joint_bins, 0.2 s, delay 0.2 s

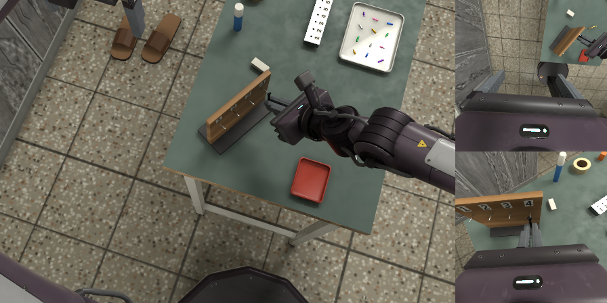R joints 88 11 -115 85 -21 -10 -80, 545 155 89, 34 61 -71, 87 -49 0, 4. L joints -15 144 15 88 -84 52 106, 457 412 410, 0 0 -100, 0 -100 0, 110. Torso joints 786. Camera 192 151 925, 26 7 -96, 31 -95 2

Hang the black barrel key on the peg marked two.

131 117 134 136 107 120 146 9 128 128 128 128 128 128 128 255 128
